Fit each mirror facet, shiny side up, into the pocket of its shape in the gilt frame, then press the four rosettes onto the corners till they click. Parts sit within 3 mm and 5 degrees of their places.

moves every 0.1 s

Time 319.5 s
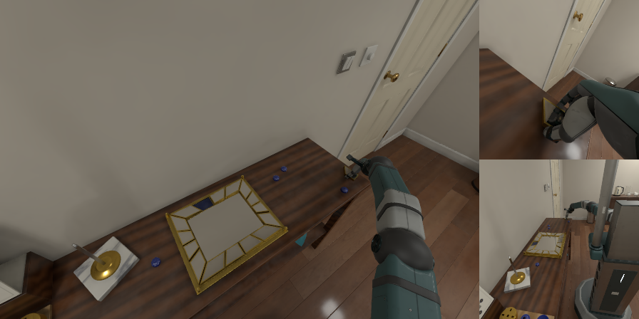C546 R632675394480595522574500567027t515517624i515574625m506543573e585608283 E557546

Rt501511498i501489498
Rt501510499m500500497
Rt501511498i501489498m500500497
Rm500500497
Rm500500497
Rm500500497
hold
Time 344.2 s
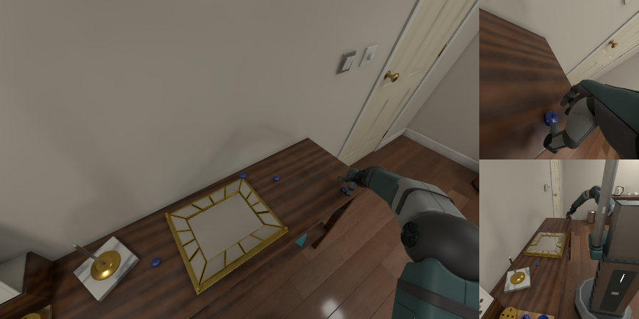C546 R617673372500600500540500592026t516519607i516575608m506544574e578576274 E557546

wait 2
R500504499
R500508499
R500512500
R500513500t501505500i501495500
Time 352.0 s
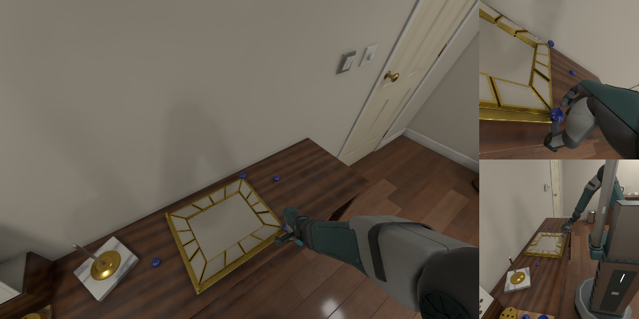C546 R543671326500600500499500600023t516520607i517574608m506543571e548545250 E557546

R500494500
R500488503t500498500i500501500m500501502
R500483513
R500483524
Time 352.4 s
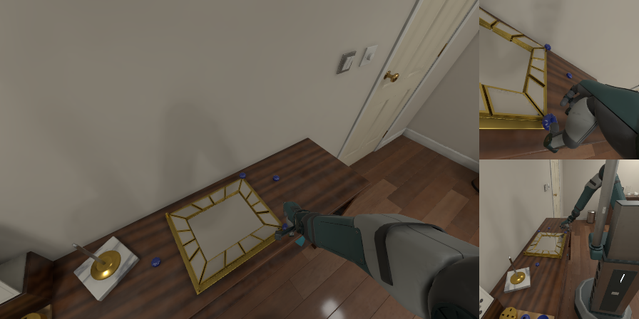C546 R543667329500600500499500600025t516519607i517574608m506544574e548543248 E557546

R500489537
R500495546
R500499551
R500500552
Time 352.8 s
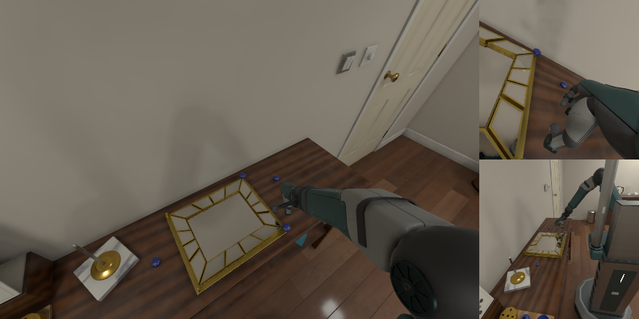C546 R543664350500600499499501600026t516518607i517575608m506544574e548549256 E557546

R500499552
R500499552
R500500552
R501501551
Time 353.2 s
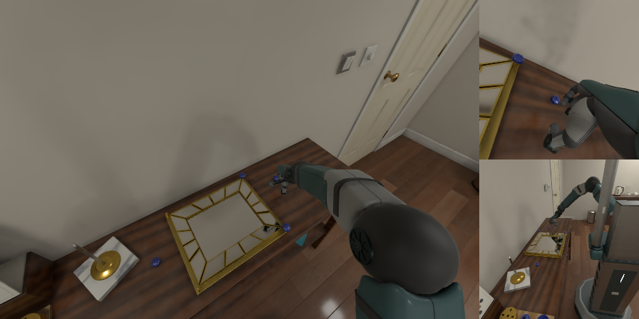C546 R543664372500600499499501600026t516518607i517575608m506544574e548560269 E557546

R501504548
R500508543
R500515531
R500520518
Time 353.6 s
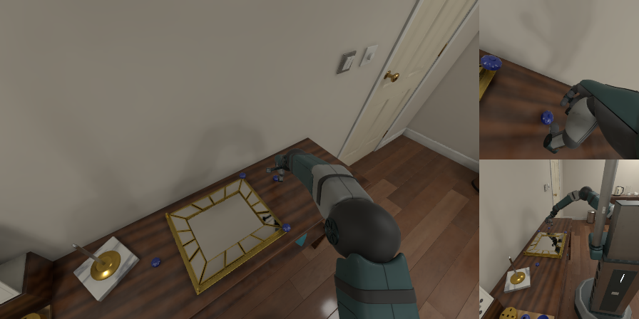C546 R543669388500600499499501600026t516518607i517575608m506544574e548575280 E557546

R500517507
R500511502
R500505500
hold
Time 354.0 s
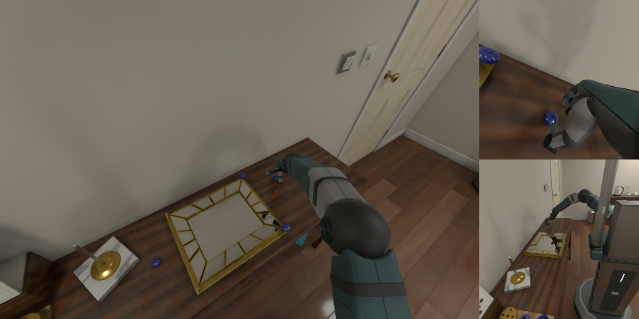C546 R543673389500600500499500600026t516518607i517575608m506544574e548579282 E557546

hold
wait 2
R500503499
R500507499
R500511500
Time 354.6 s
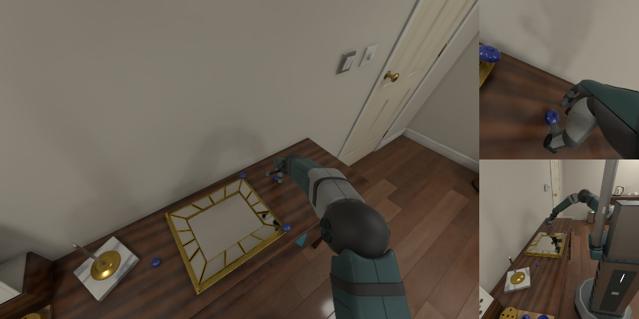C546 R543674389500600500499500600026t516518607i517575608m506544574e548580283 E557546

R500513500t500505500i500495500
R500510500
R500507499i500495500
Ri501495500
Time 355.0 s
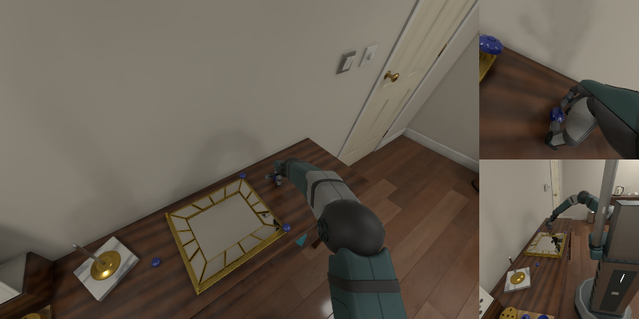C546 R543679389500600500499500600020t516522607i517570608m506544574e548582284 E557546

R500501500i501495500
Rt501502500i501495500
Rt501503500i500495500
Rt501500499i500499499
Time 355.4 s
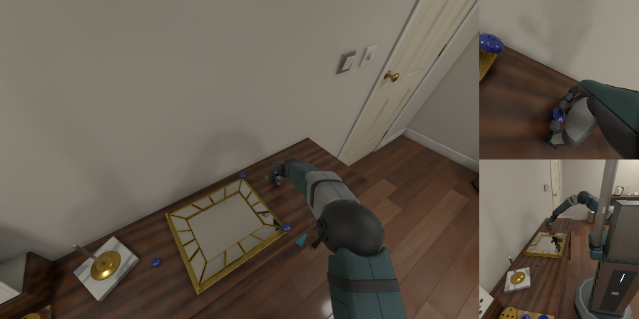C546 R543679389500600500499500600016t517524607i518566608m506544574e548582284 E557546

Rt500502498i500497498m500500499
Rt500505498i501495497m500500497
Rt500507498i501494497
Rm500500497
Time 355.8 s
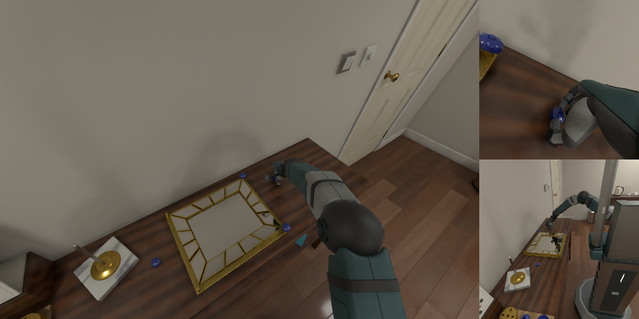C546 R543679389500600500499500600014t517525606i517565607m506544571e548582284 E557546

R500499500t500507498i501492497m500500497
R500495500m500500497
R500489499m500500497
R501483494
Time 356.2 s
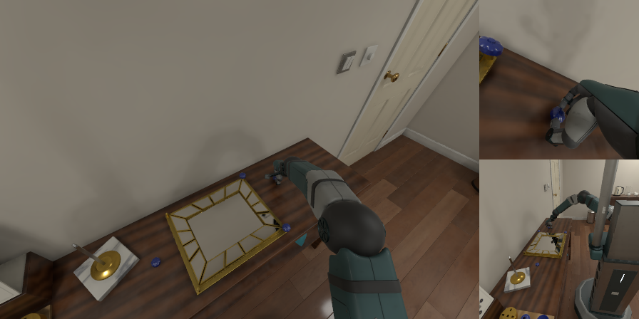C546 R543677389500600500499500600014t517526607i517566608m506544568e548581283 E557546

R501479487t500506497m500500497
R501480475
R501484464
R501488455m500501497
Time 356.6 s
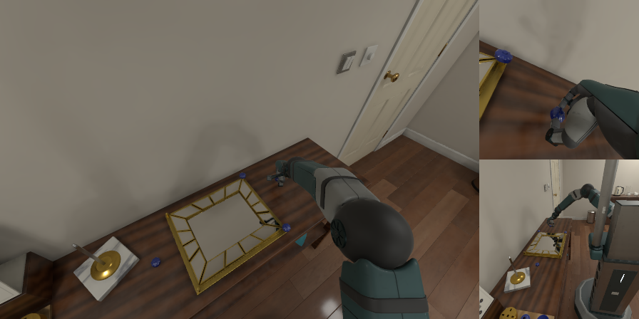C546 R543669379500600501499499600013t517526607i517566608m506544565e548569276 E557546

R501490450499501500500
R501491449
R501491449
R501491449499500500500
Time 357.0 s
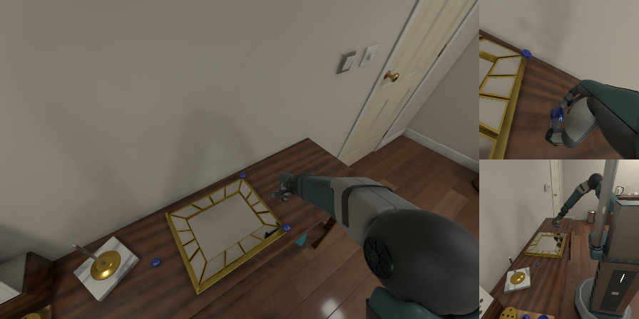C546 R544665360500600501500499600014t517526607i517566608m506545563e548554262 E557546

R501491449
R501491449
R501492451
R501496458
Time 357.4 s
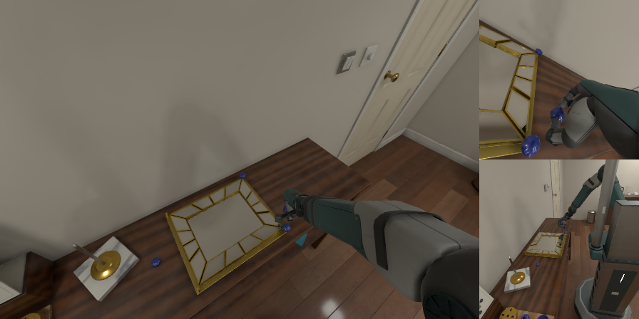C546 R544661336500600501500499600014t517526607i517566608m506545563e548543248 E557546

R501500468
R500503482
R500503492
R500503497499500500500t499505497i502491496
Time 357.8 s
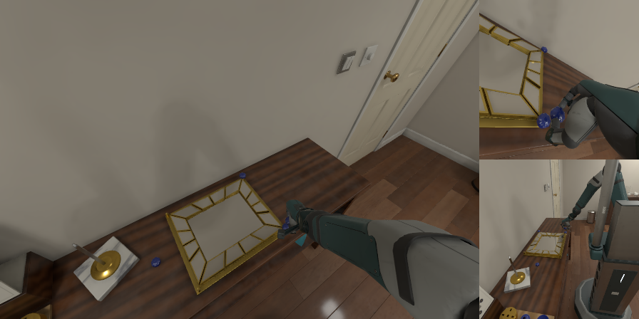C546 R544662327500600501500499600014t517526607i517566608m506545563e548541242 E557546

hold
R500500500
hold
hold
hold
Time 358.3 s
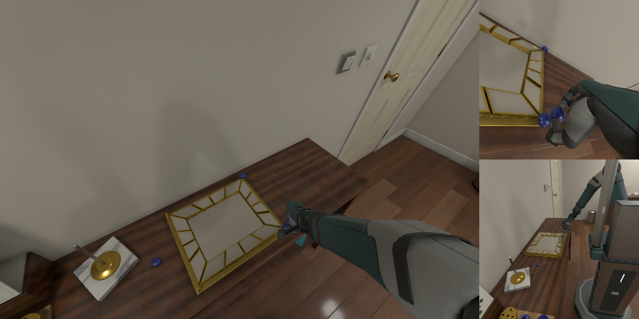C546 R544662327500600500500500600014t517526607i518566608m506545563e548541242 E557546

hold
B498500500
B491500500
B480500500
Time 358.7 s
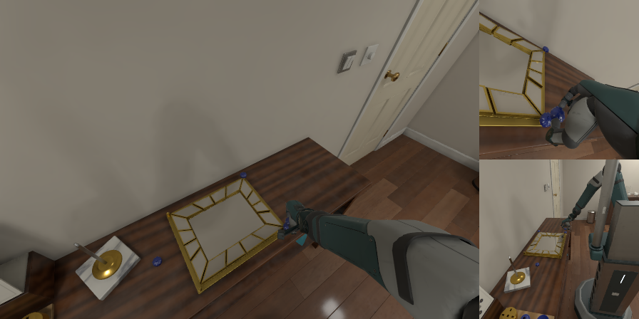C546 R544662326500600500500500600014t517526607i518566608m506545563e549541243 E557546

B469500500
B460500500
B452500500
B444500500
